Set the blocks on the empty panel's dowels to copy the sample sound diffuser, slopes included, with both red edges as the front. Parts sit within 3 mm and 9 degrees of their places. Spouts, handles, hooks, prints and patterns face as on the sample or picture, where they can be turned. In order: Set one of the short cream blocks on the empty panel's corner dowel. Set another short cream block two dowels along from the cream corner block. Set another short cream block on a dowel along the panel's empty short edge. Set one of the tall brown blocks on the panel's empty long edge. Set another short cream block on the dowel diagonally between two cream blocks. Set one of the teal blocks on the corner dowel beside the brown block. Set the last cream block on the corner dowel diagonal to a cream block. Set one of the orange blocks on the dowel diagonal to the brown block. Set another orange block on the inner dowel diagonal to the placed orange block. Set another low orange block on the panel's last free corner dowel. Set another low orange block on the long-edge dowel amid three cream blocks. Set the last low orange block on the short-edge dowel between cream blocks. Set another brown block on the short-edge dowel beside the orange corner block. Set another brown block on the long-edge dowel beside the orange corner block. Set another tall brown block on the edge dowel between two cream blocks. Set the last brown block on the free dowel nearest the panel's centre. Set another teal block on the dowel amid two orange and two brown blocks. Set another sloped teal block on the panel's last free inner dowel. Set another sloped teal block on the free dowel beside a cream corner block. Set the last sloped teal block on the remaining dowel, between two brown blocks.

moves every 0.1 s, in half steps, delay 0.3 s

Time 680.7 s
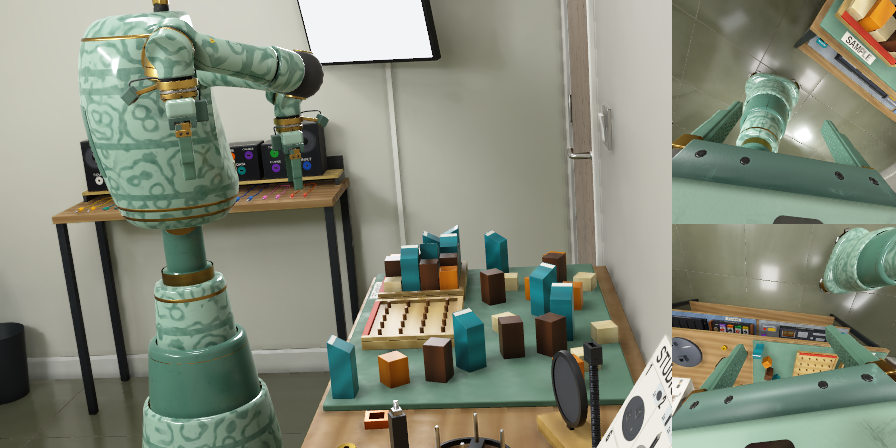C513 R429566643501600500483500599110e478531692 L464602789500600500517500402110e464543861

hold
L500488500
L498468500
L498446500
L498428500
L498418500e512440500
L500418500
L500418500
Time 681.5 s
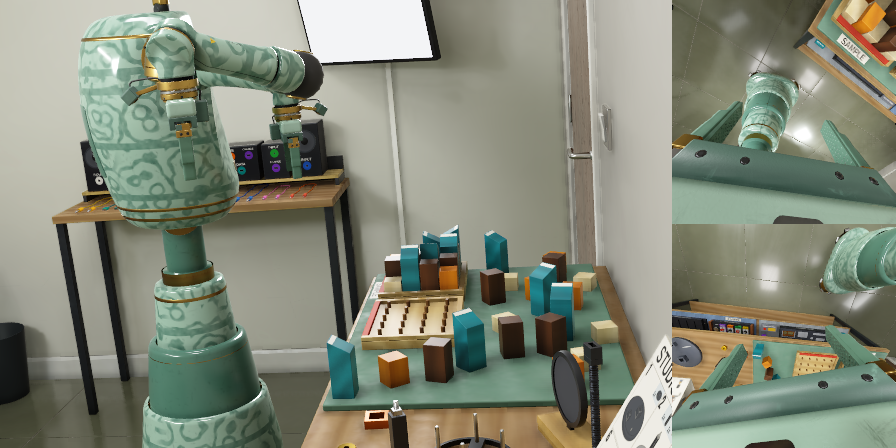C513 R429566643501600500483500599110e478531692 L464593789500600500517500402110e465537861

R498498500 L498418500
L498440500e500452500
L500472500e500486500
hold
hold
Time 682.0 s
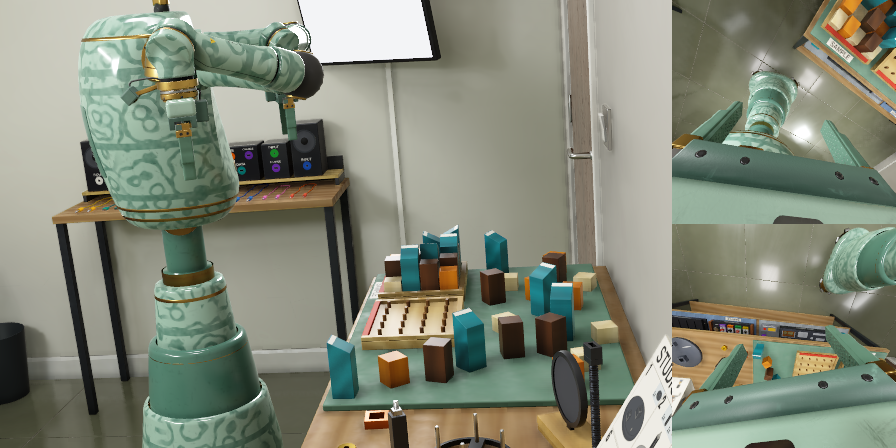C513 R429566643501600500483500599110e478531692 L464571789500600500517500402110e467519861

hold
L498500500 B501498499
B502493496
B505485492
B508477488
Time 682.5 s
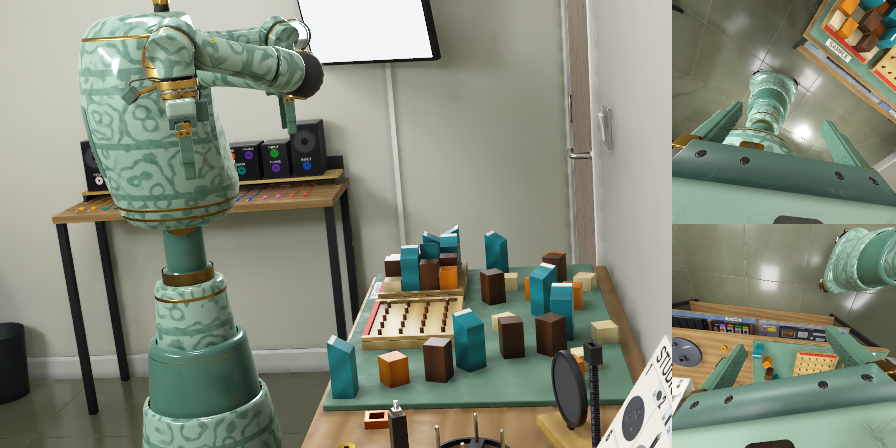C513 R429566643501600500483500599110e478531691 L464570789499600500517500402110e467517861

B510470484
B511465481
B513459478
B514454475
B515450472
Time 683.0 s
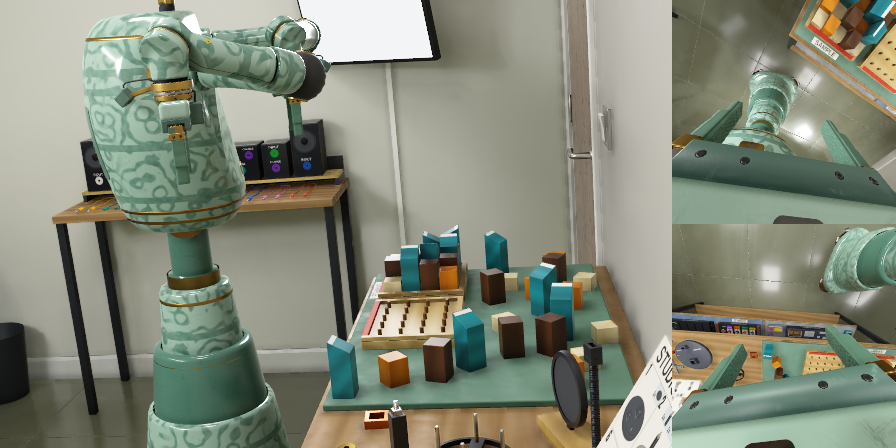C513 R428566631501600500487500599110e479531680 L469570775499600500513500401110e475517849

B516447471
B518444470
B518444470
B517444470
B517445470
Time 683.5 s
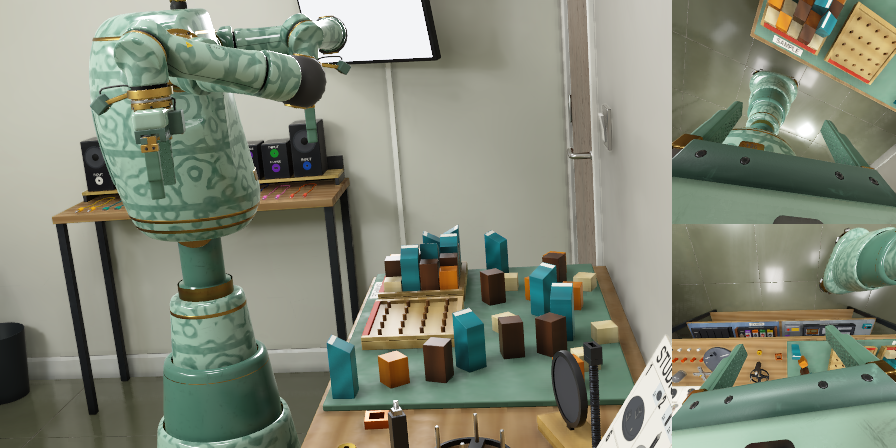C513 R424566603501600500498500600110e480531647 L480570742500600500503500400110e492517817

B516447471
B515450473
B515453475
B514458477
B512464480
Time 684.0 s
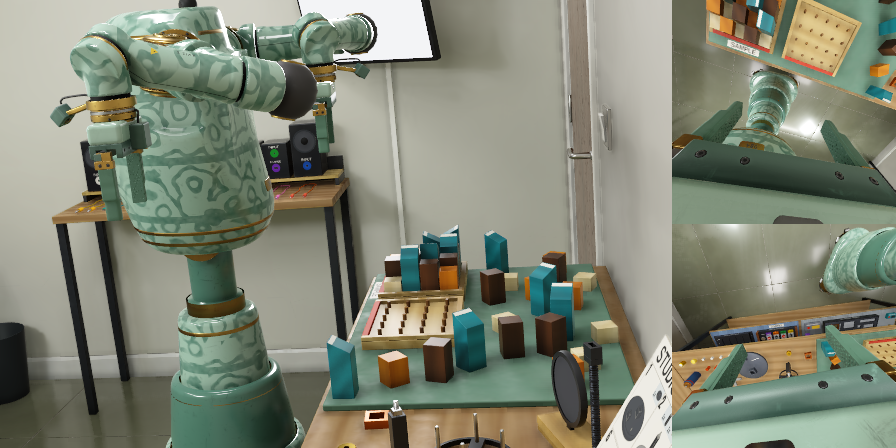C513 R416566571501600500509500600110e477531609 L488570704500600500491500400110e509517776

B509470484
B507477488
B505484492
B503492495
hold
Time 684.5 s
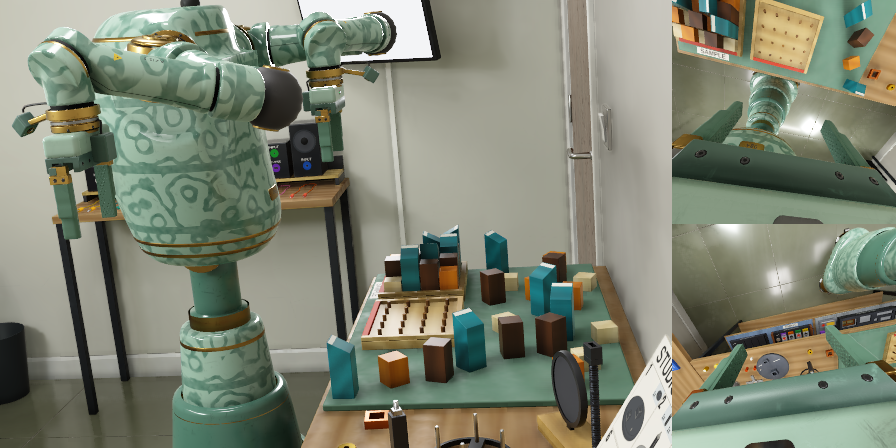C513 R409566551501600500517500599110e472531582 L490570677500600501484501401110e517517746

hold
hold
hold
hold
hold
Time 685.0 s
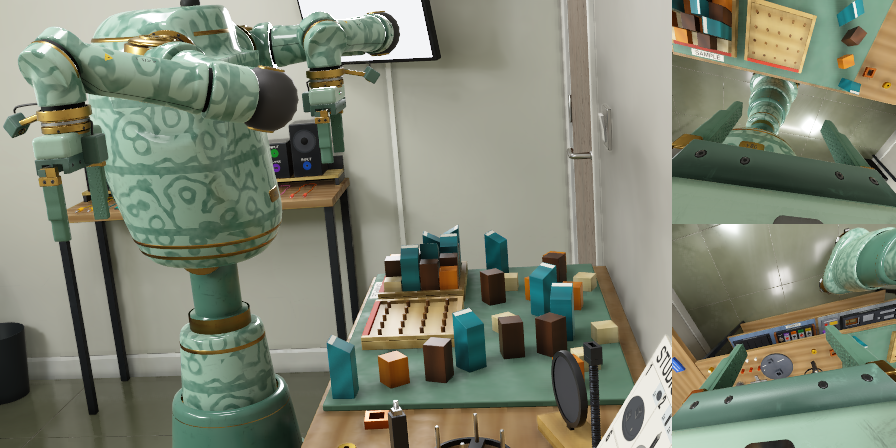C513 R408566549501600500518500598110e471531577 L491570674500600500483500402110e519517740

hold
hold
R500504500 L500504500e500492500
R500512500e502506500 L500512500e500482500
R500518500e504510498 L500520500e500482500
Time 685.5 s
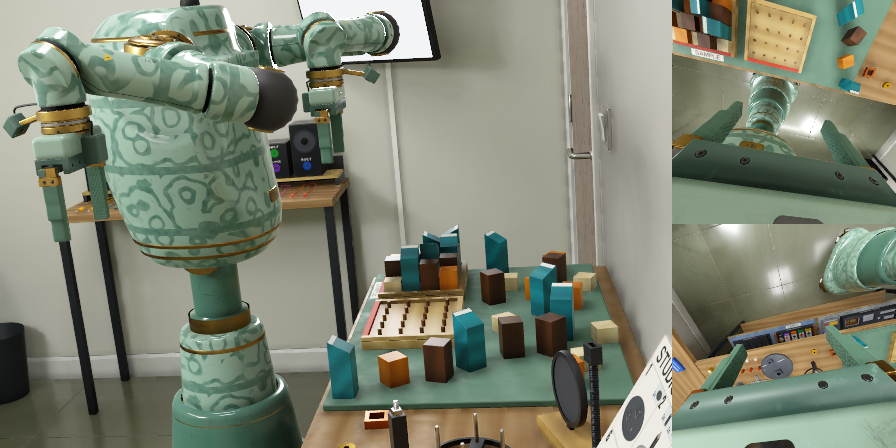C513 R408566549501600500518500598110e471531577 L490570674500600500483500402110e519517740

R500526502e504516498 L500526500e500492498
R500534502e504524498 L498532502e500502498
R498540500e504532498 L498540502e502508498
R498542500e504536498 L500544500e502514496
R500536500e504532498 L500538500e502516496
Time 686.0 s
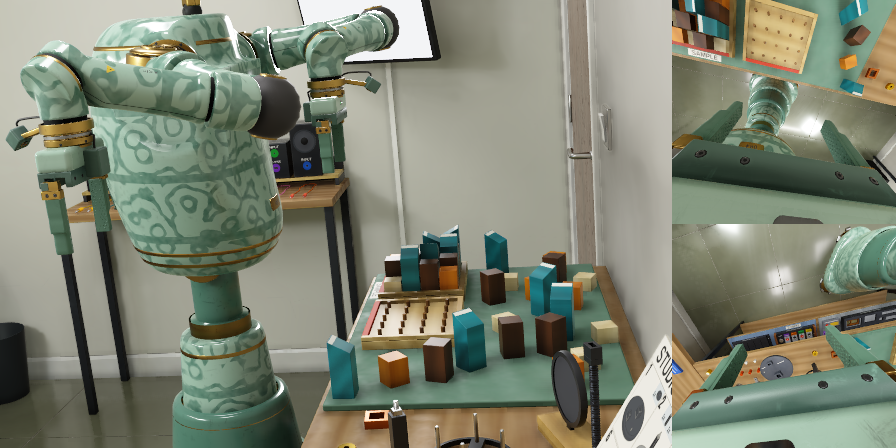C513 R408571549501600500518500598110e471534577 L491575674500600500483500401110e519514740

R500532500e504528496 L500530500e502516498
R500532500e504528496 L500532500e502518498
R500532500e504530496 L500534502e502520496
R500532500e504530496 L500532500e504520498
R498532502e504530496 L500532500e504522496
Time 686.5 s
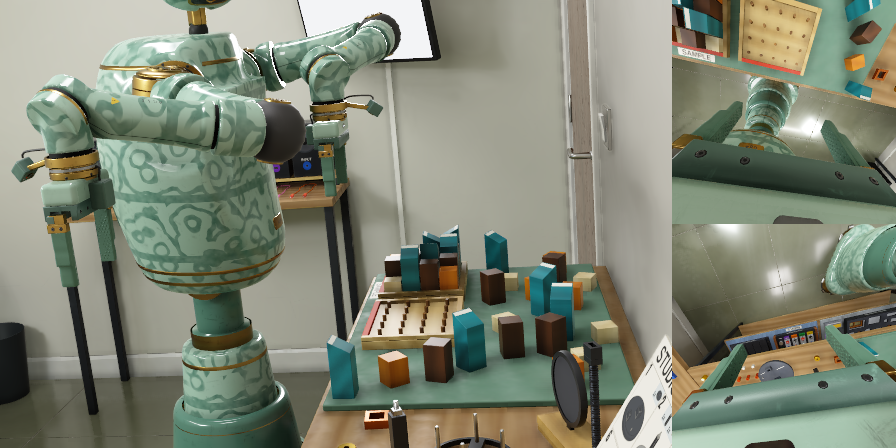C513 R408582548501600500518500598110e472542576 L491586674500600500483500402110e519518739

R498530502e504528496 L498530500e504520496
R500532500e506528496 L498532502e504520496
R500534500e506532496 L500534502e504522496
R500532502500500502500e506532494 L500532500e504524496
R500536502e506534494 L500536500500500502500e504526494
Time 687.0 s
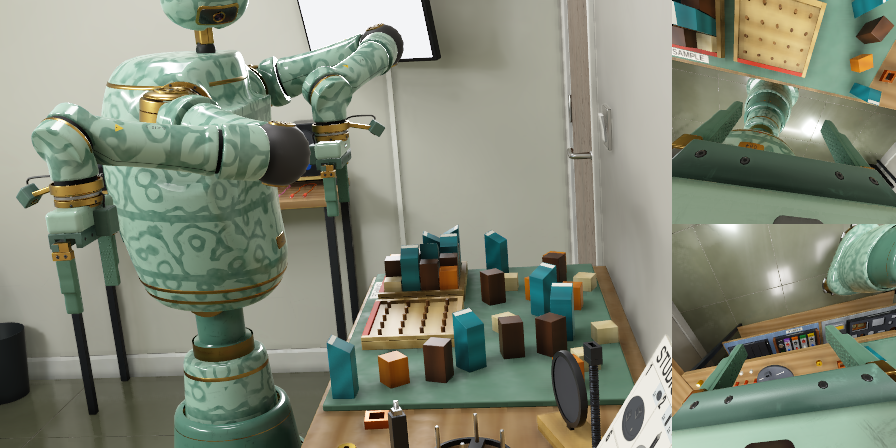C513 R408591548501600500518500598110e473550575 L491595674500600500483500401110e520524738

R500542500e504538492 L500542500e506530494
R500544500e502540492 L500544500e506532494
R498540500e502538492 L498542500e506532494
R498536500e504534492 L500540500e508536496
R500540502e504536492 L504546500500500502500e512546496
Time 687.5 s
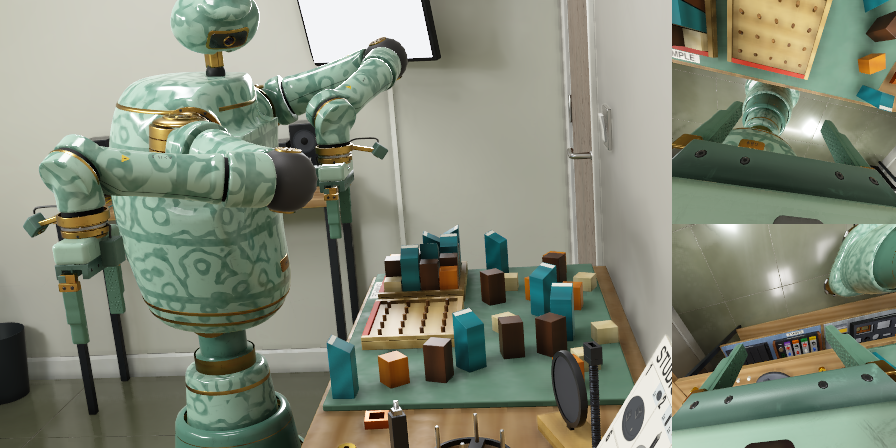C513 R408602548500600500518500598110e475560573 L491606674499600500483500401110e521531737

R500540502e504536492 L506548500500500504500e514550498
R500536500e504536492 L506546500502500504500e514548498
R500534500e504534492 L504542500502500504500e514548498
R500538500e504534492 L504546500500500504500e516550498
R500538500e504534490 L504546500500500504500e516550500
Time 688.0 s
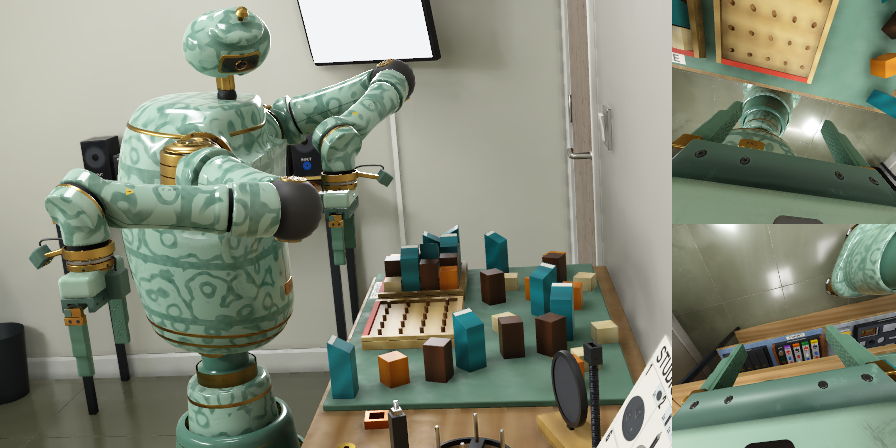C513 R408613548500600500518500598110e476570571 L492618674497600501483500401110e524542735

R500540502e504538490 L506550500500500506500e518554498
R498542502e504540490 L506552500500500506500e518558498
R498540500e502538490 L506550500502500504500e518556496
R500536500e502532490 L504544500502500504500e516550496
R500538500e504534490 L504546500500500504500e518552498
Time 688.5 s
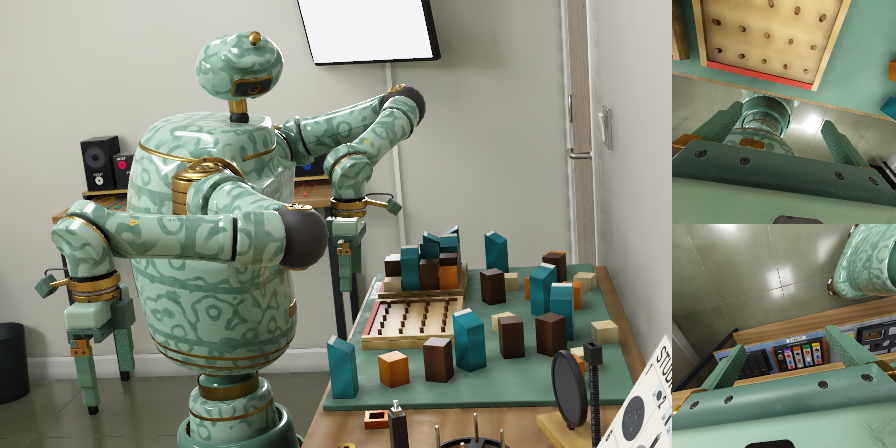C513 R408624549500600500518500598110e477580569 L493632673492600501483500401110e529556735

R498540500e502536488 L506552500500500506500e520558498
R498542502e502538488 L506554500502500506500e520560496
R500538502e502534488 L504546498502500506500e518556496
R498532500e502530488 L502538498500500504500e518548498
R498522500e500522490 L502530500500500502500e514536498
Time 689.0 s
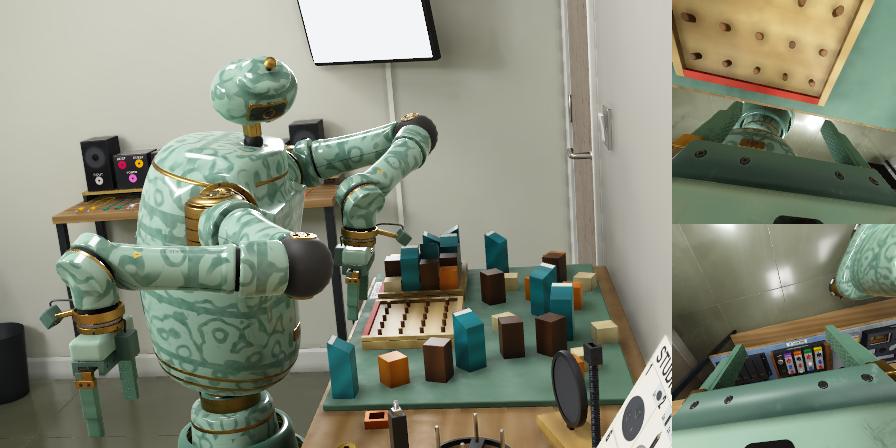C513 R408635548500600500518500598110e477590566 L495646673487599503483500402110e534572734

R498514502500500498500e498510494 L502520500500500502500e510524500
R498508502e496502496
hold
hold
R500500500
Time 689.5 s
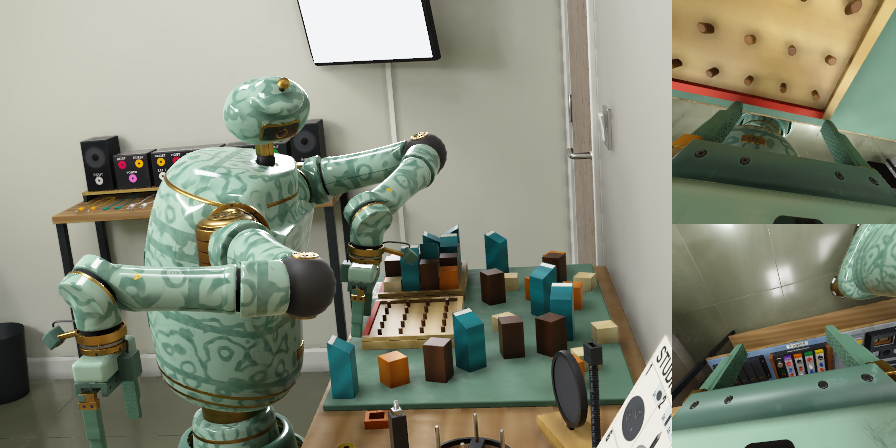C513 R408642549501600500518500598110e478597563 L495653673484599503483500401110e538582733

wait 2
R500498500
R498492498502496504500
R498480496504490510500
R496466496506484518500e514512508
R496452496511480524500e516522510
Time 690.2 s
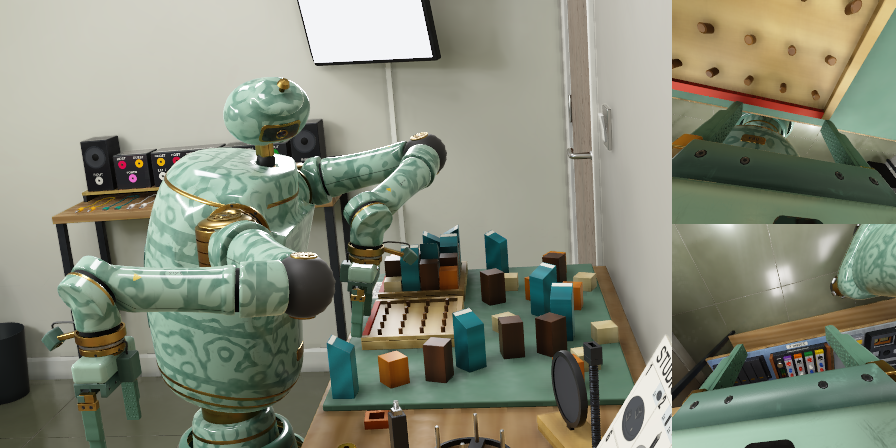C513 R408642549501600500518500598110e478597563 L495653673484599503483500401110e538582733

R500438494513476530500e522526514
R506424494517472534500e528528517
R516412494521468542500e528536521
R528402495525466547500e531544525
R544394497529466553500e531552529
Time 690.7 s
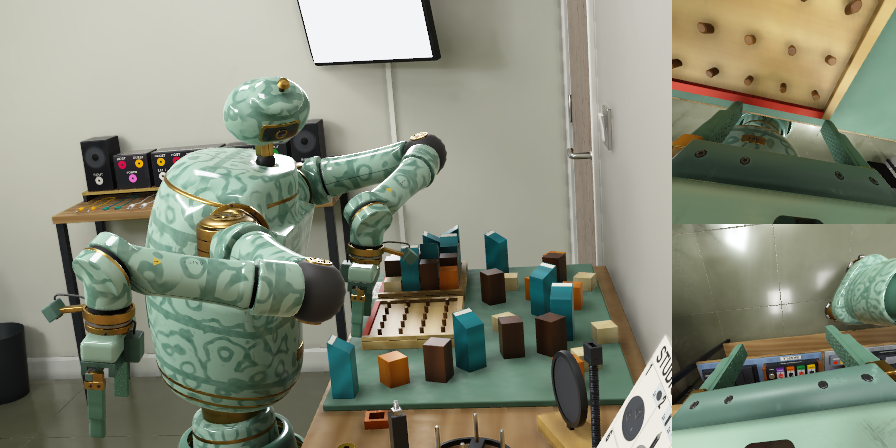C513 R407631548482598506502495600110e482600565 L495653673484599503483500401110e538582733

R568390501531468559500e531560535
R592390506535470565500e529570541
R618396516538472571500e523578548
R643406527536478577500e515584554
R661420547528486581500e503586556
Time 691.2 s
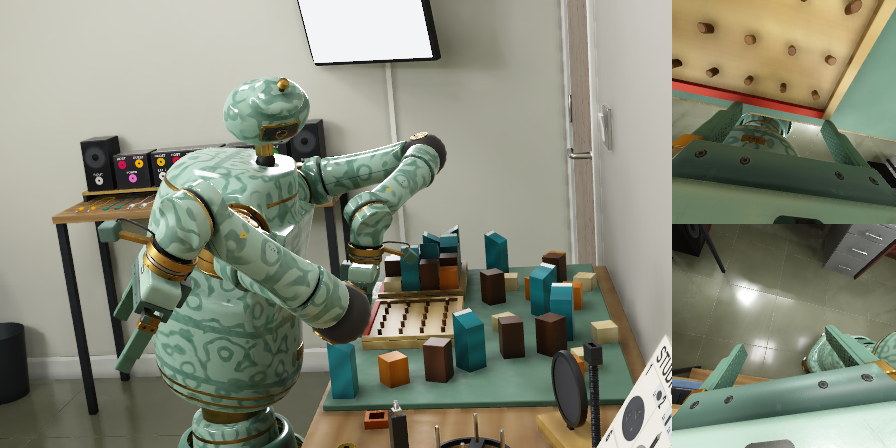C513 R417603547436576514481467592110e490613573 L495653673484599503483500402110e538582733

R669434568516496586500e491584550
R668442592496506588500e477574536
R500500498500500500500 L500500498
hold
hold
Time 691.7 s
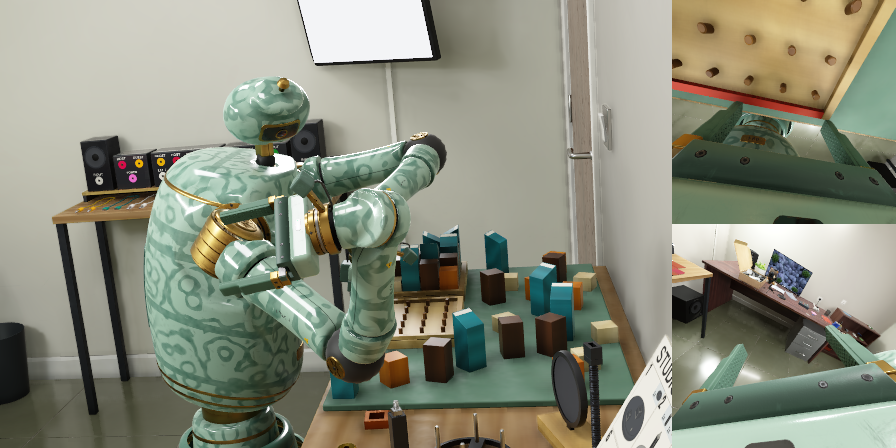C513 R455579558401509512504436577110e493634587 L495653673484599503483500402110e538582733

hold
hold
L502500500
R506494498
R508488498
R506484500
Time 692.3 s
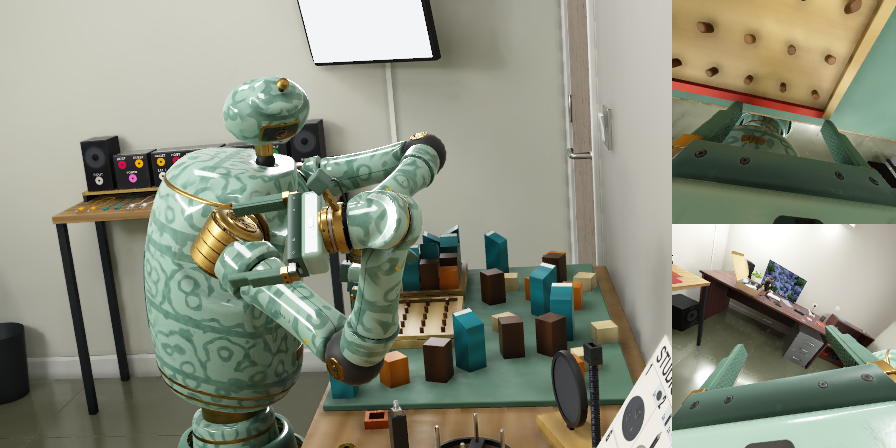C513 R455579558401509512504436577110e493634587 L495653673484599503483500402110e538582733

R502488500
hold
hold
hold
R500496502 L498498500
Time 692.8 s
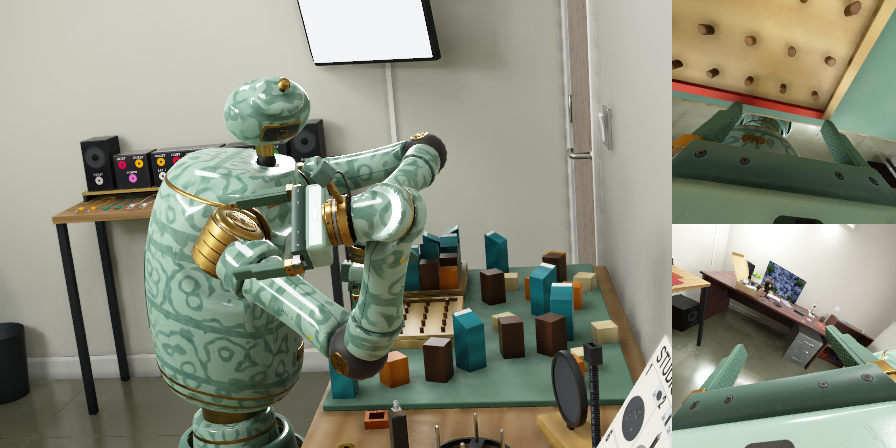C513 R457576557401509512504436577110e495632586 L496653673484599503483500402110e538582733

R504482512498502502500 L498488500
R510464522496506506500 L498478500
R519446536492510508500 L500470502
R525434545490514510500 L504466502500502500500
R527426557488516512500 L528470497500512498500
R531424565488518512500 L556478493500524496486
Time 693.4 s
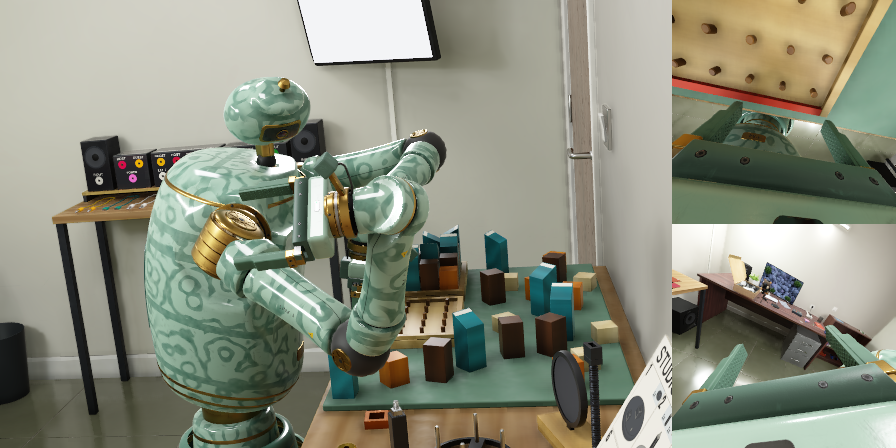C513 R458572559401507514506437578110e496629586 L496650673484599503483500401110e537580733

R536426573486522512500e516454496 L574488492498532496500
R538432577486524512500e512456496 L584494492498536494485
R538438581486528510500e512458500 L588496490498536494500
R540444585486530510500e512458500 L586498488498536494486
R546452589484530508500 L586500490496536494500
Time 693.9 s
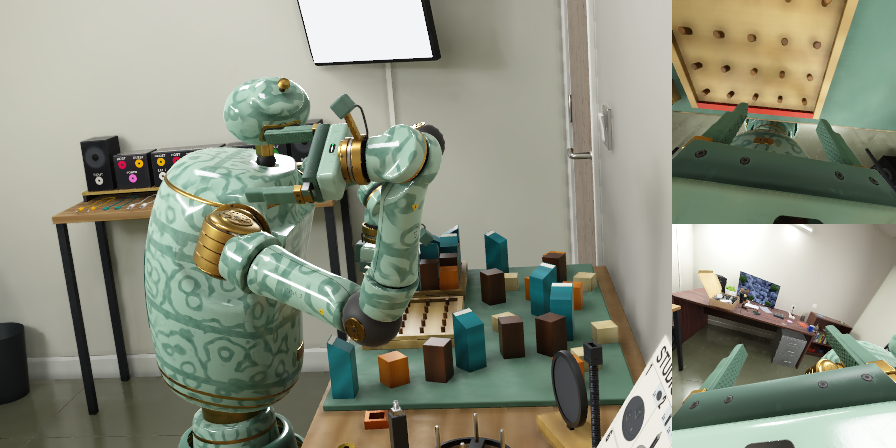C513 R466552575404500529525448582110e501617586 L506643672487599505467500406096e538578736

R550460591484532508500 L586500490496536494486
R554470589484534506500 L588500490496538494500e504532498
R558480585484534504500 L586502488496538494500e504538494
R562490581482534502500 L586506488496536494500
R564498577482534502500 L586506488496536494500
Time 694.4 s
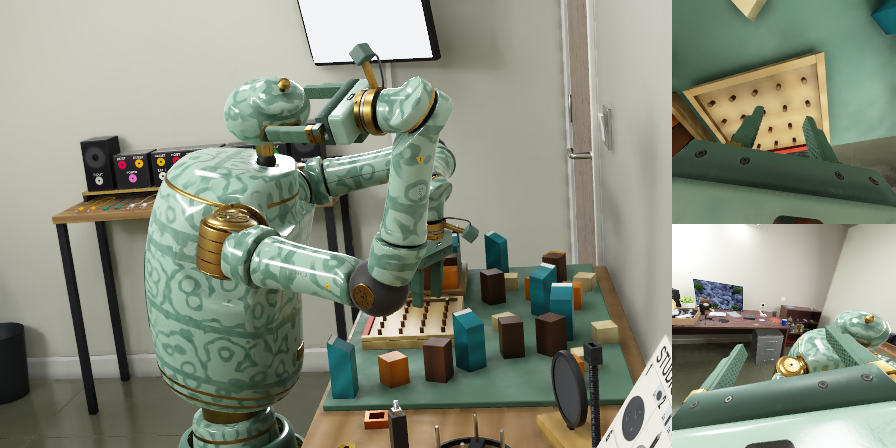C513 R478538599415498553550463578110e505606587 L530643669493600505437499422054e539585738

R566506571482534500500 L584508488494536494500
R567514565482536498493 L580514488494534494500
R571524559480534498500 L562522491496528496500
R573530550480532496493 L540526493498520498500
R575536544480532494500 L520516496498510498500
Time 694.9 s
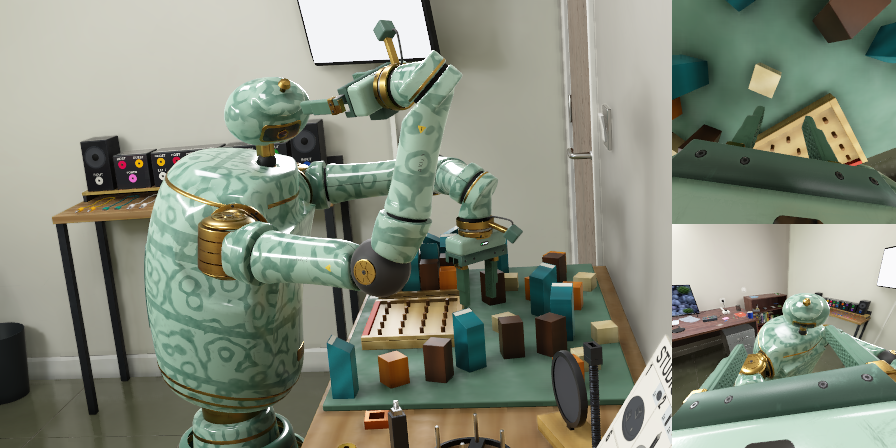C513 R495535621435508576573477564110e506599587 L554644666498600502414499449054e540594736

R575542538478532494493
R575550530476530495500 L498500500
R577554524476530493493
R576560516474528493500
R576566510472526493493
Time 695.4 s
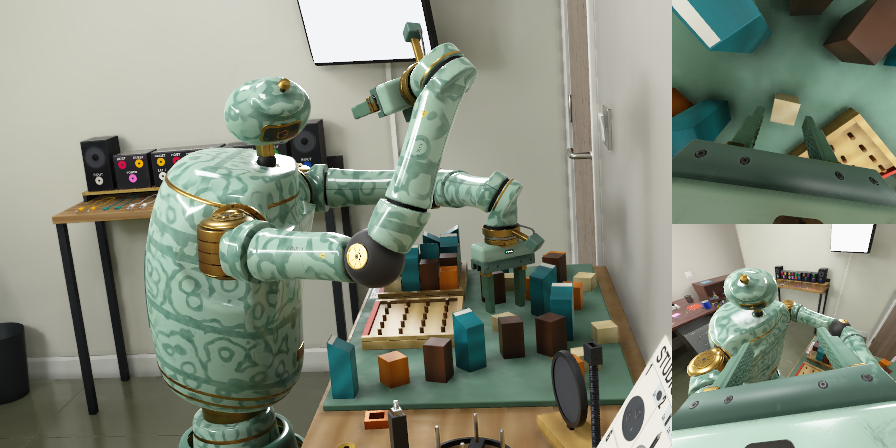C513 R515544635461526589589484543089e504594584 L564649665499600501407499463054e539599732

R576570502472524493500
R576576494472524493493
R572580488470522491500
R570582483468520491493
R566584477466518493500
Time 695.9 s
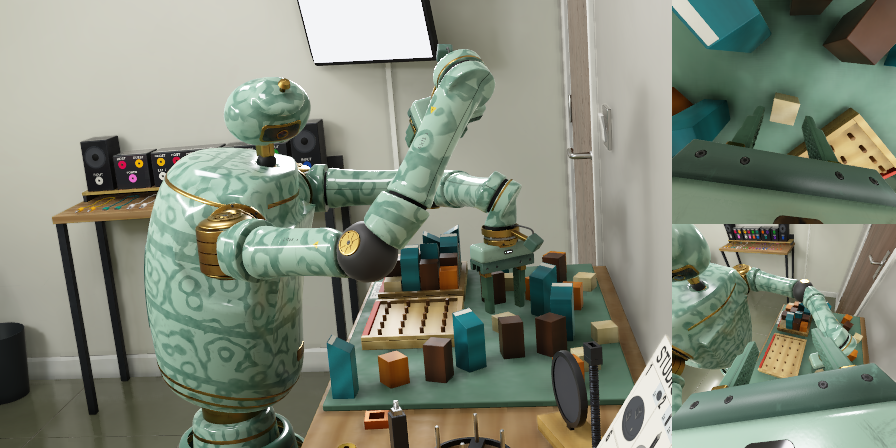C513 R536561640485549586596487524075e501591582 L564649665500600500407500463054e539600732

R561588473464516495493
R557590467464512495500e504504504
R555590463464510495500
R551590461464508495500
R545590461464506495500
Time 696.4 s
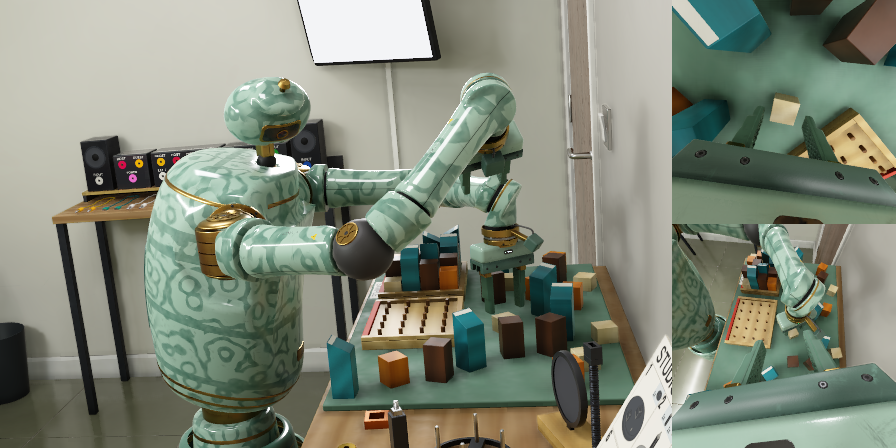C513 R555584635503573568598485511054e500590580 L564649665500600500407500463054e539600732

R541590459464504499500
R539590457464500501500
R537590455462498501500
R535590457462498501500
R535590461462498503500
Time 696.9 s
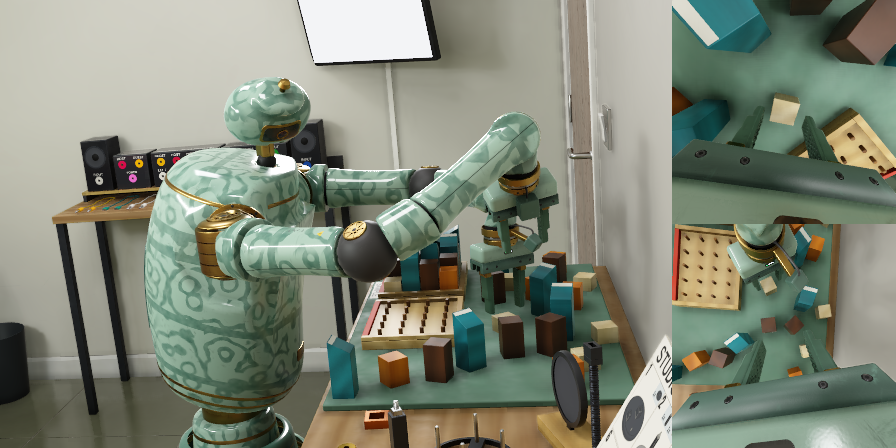C513 R569609624510591540598485510054e502591582 L564649665500600500407500463054e539600732

R537590465462498505500
R541588475464500507500e541522559
R546580487466504509500
R538558503476508507500
R526532513488510504500
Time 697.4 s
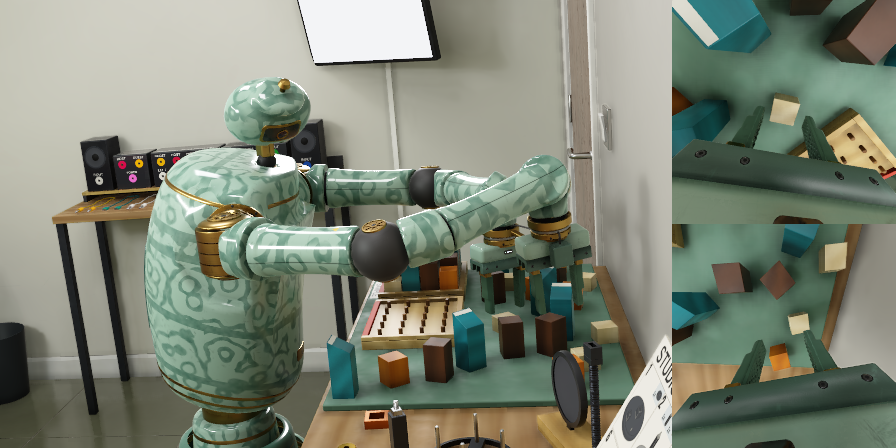C513 R580634613507600506598492516054e508594590 L564649665500600500407500463054e539600732

R512512512
hold
hold
hold
hold
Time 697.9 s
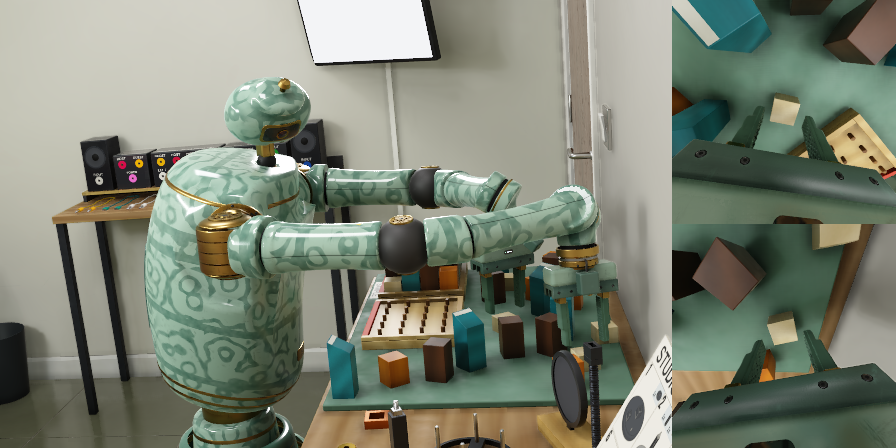C513 R588648613501599488599501512054e516597608 L564649665500600500407500463054e539600732

hold
R498498502
L498496500
R498498502
hold
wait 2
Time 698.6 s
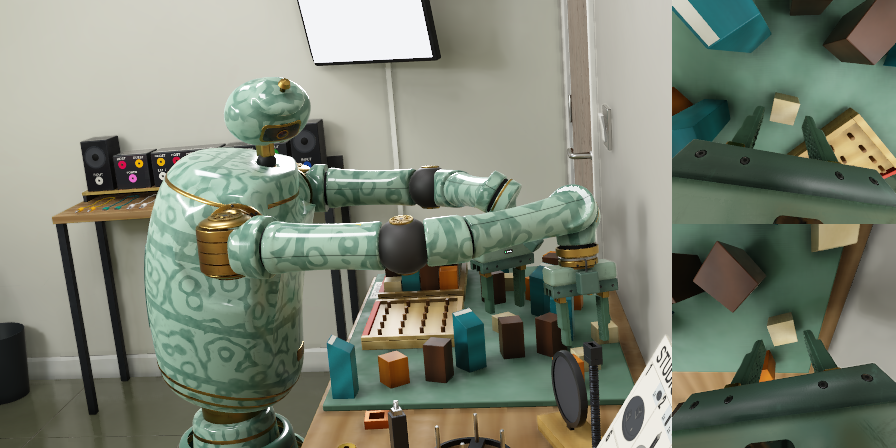C513 R589648613501599488599500512054e516597608 L564648665500600500407500463054e539599732

Le500484504
Le500464504
Le500452500
Le498452498
Le494450498
Le494460496
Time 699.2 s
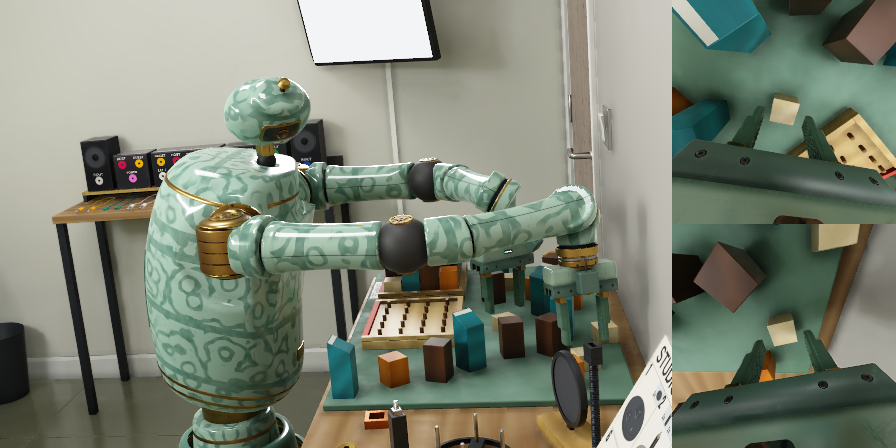C513 R589648614501599488599500512054e516597608 L564649665500600501407500463054e539596733

hold
hold
hold
Re500488500
Re500476500
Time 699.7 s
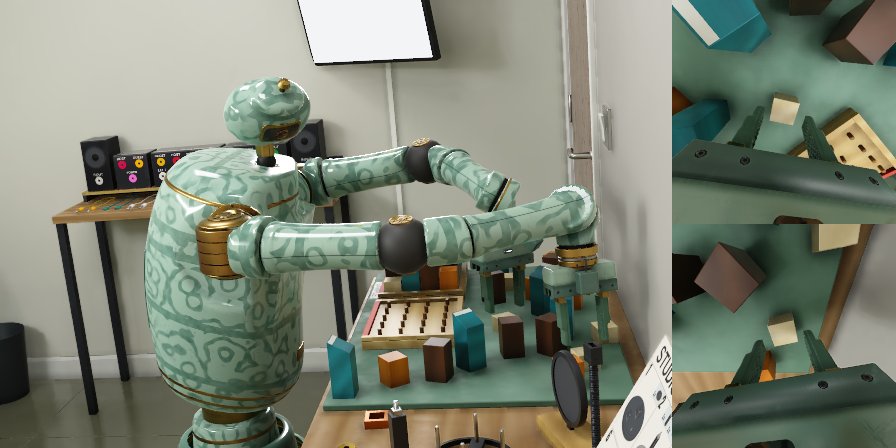C513 R588648614501599488599500512054e516597608 L564648665500600500407500463054e538585732

Re500472500
Re500474502
Re500472504
Re500472506
Re500474508
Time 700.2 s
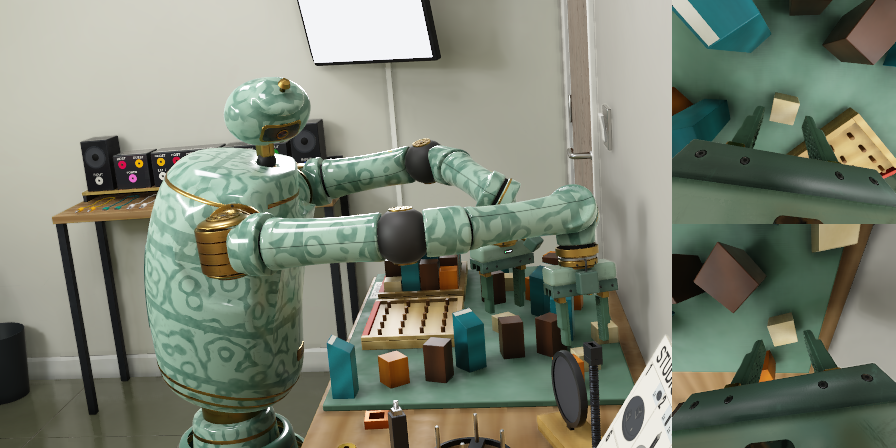C513 R588648614501599488599500512054e516593608 L564649665499600500407500463054e538585732

Re500474512
Re500474514
Re500474516
Re500476518
Re500478520
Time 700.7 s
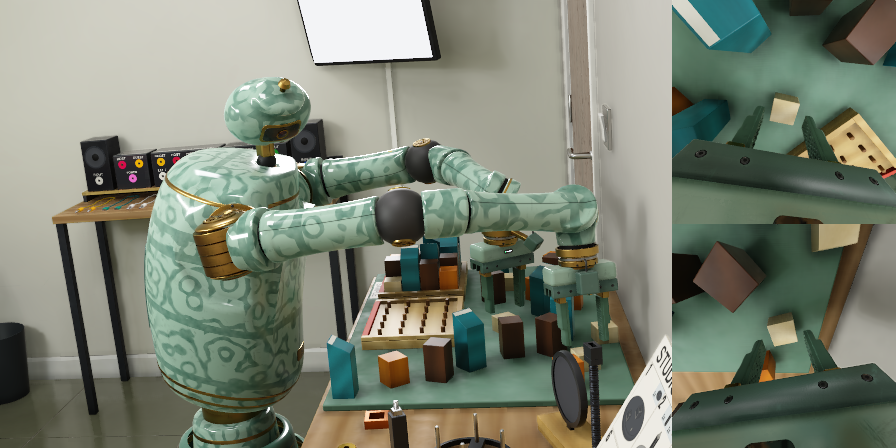C513 R589648614501599488599500512054e516586610 L564648665499600500407500463054e538585732

hold
hold
hold
L498510500498502498500
L498522500
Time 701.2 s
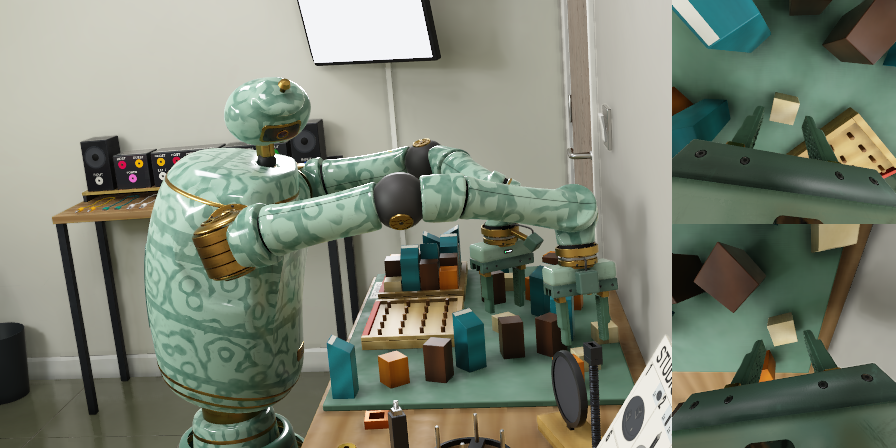C513 R589648614501599488599500512054e517580614 L564648665499600500407500463054e538585732

L498528500
L500526500
L500518500e500504496
L500508500
hold
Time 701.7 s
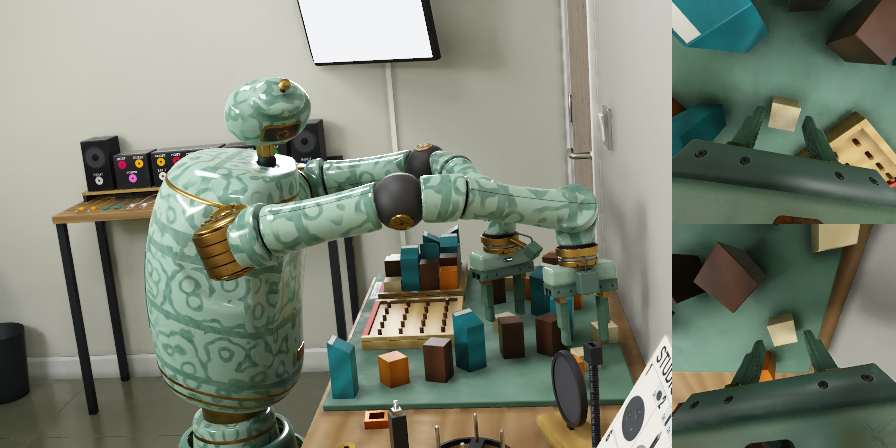C513 R588648614501599488599500512054e517580614 L564653665500600500407500464054e539588732

L498500500
L498500500500500500460
L498498500500500500460
L498498500500500500463
hold
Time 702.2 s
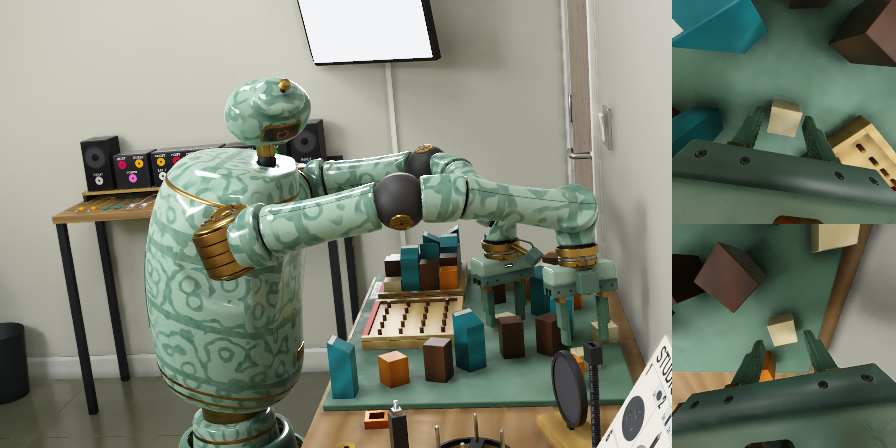C513 R588648614501599488599500512054e517580614 L564655665500600500407500464054e539589732

L498494500
L498474500500502500500
L490452500500506500500
L460446501500512500500
L430452501500518500500
L410466500500524500500
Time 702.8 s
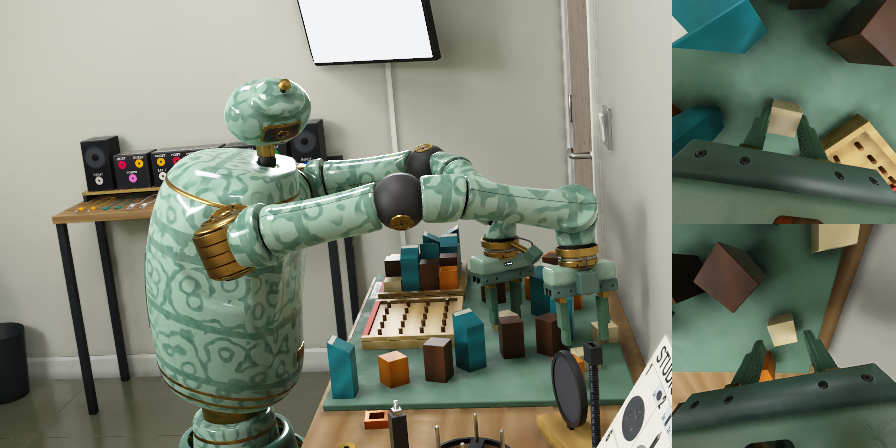C513 R589648614501599488599500512054e517580614 L564655665500600500407500464037e538587732

L400478498502526500500
L396486498502524500500
L394492500500524502500
L392498500500526502500
L392502498500526502500
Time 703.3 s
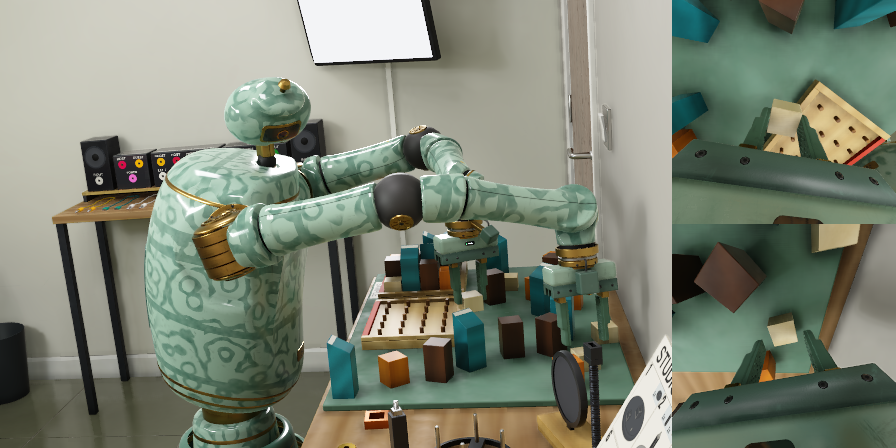C513 R588648614501599488599500512054e517580614 L545642665501600500402501482037e538578736

L392506498500526502500
L398508500500524502500
L420514500500520500500
L446518499500514500500
L472512499
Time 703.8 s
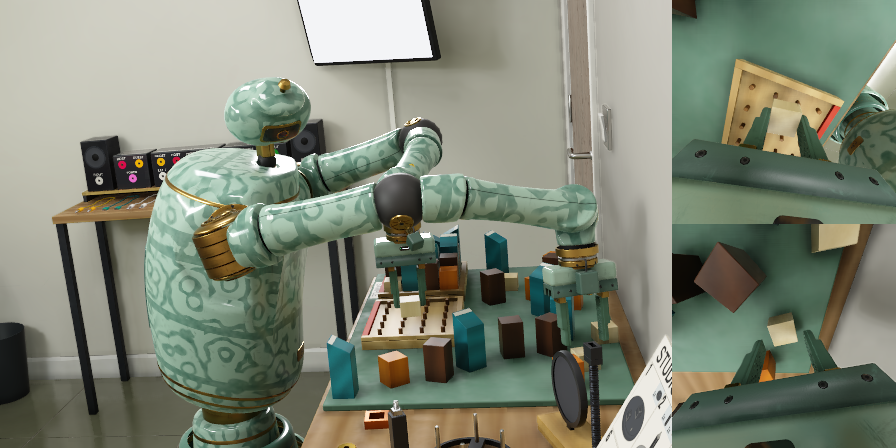C513 R588648614501599488599500512054e517580614 L517642664501600499400501506037e536574733

L490504500500502502500
hold
hold
R498506502 L500504500
R496514502 L500508502
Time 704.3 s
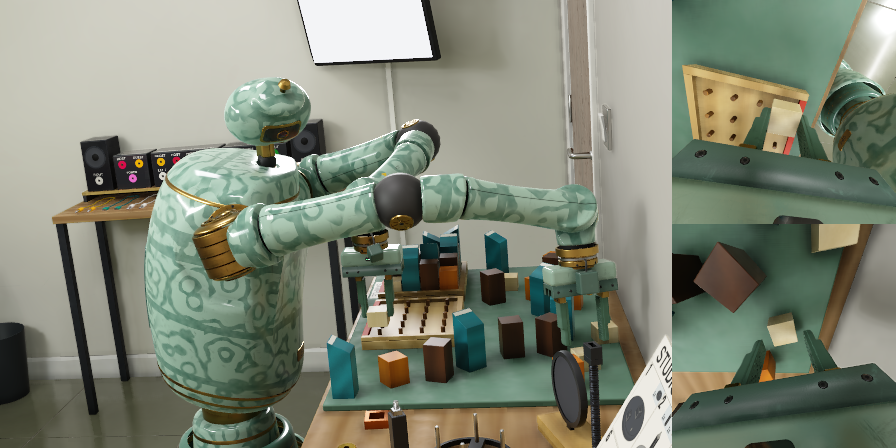C513 R588648614501599488599500512054e517580614 L504645664500600499401500516037e534574727

R498518502502500500500 L498510502
R498518500 L498512500
R498518500 L498518498
R498518500e502518494 L498520500
R500512502e502516496 L500522502
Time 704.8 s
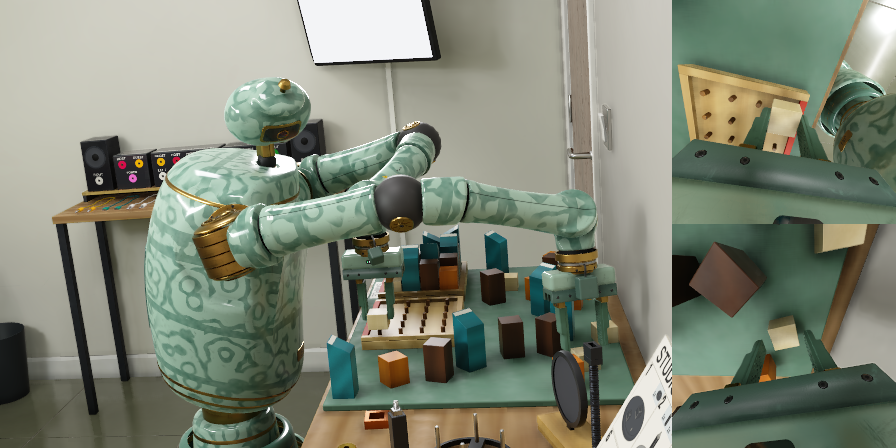C513 R588651614501599488599500512054e517581613 L504647664500600499401500516037e535575727

R500506500e500510496 L500524500
L500520500
hold
hold
hold
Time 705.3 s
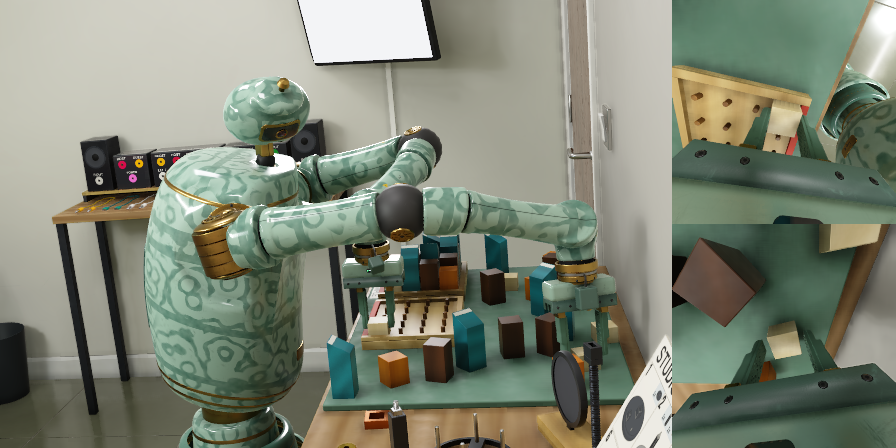C513 R588655614501599489599500512054e517585612 L504651664500600499401500516037e535578727

hold
hold
R502500498
hold
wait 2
L500518502
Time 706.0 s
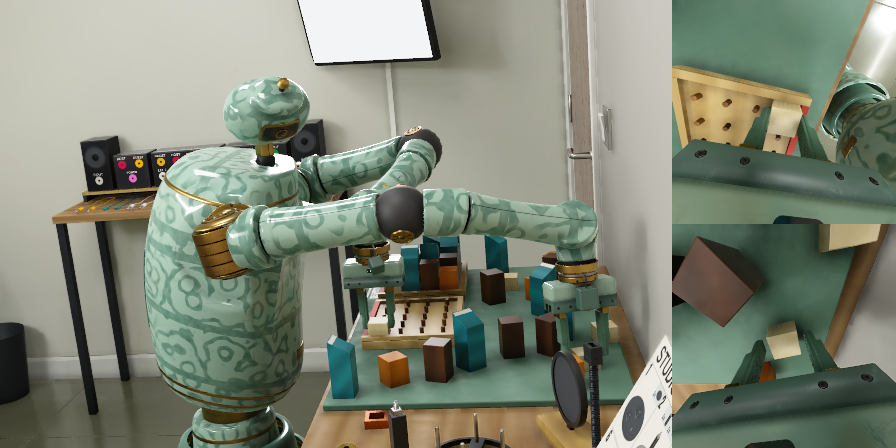C513 R588655614501599489599500512054e517585612 L504651664500600499401500516037e535578727

L500520500
L500522500
hold
R500500498
hold
L500520502
L500510502
R500498500500500500460 L498502502502500500517
R500498500500498500460 L498500500
R500498500500500500460 L498500500500500500500
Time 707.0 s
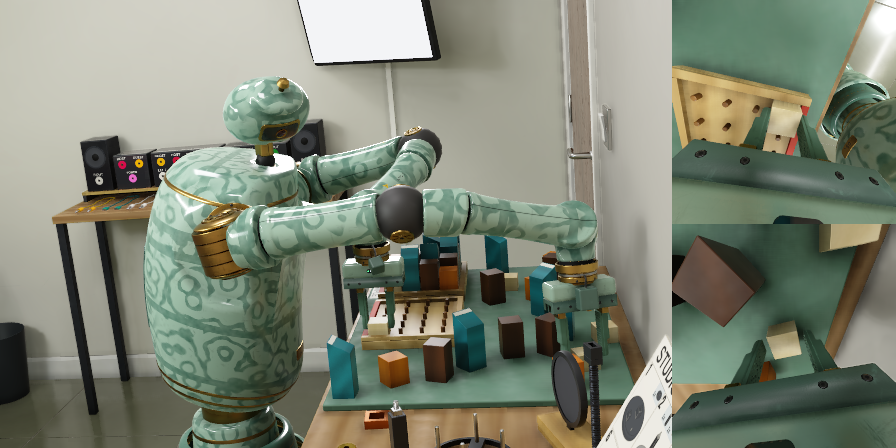C513 R588655614501599489599500512054e517585612 L504651664500600499401500517037e535578727

R500498500500500500490
R498498502500500500490 L500494502
R498500502500500500490 L500472500
R498494500 L502448502
R498470500e498494492 L516444510500494500500
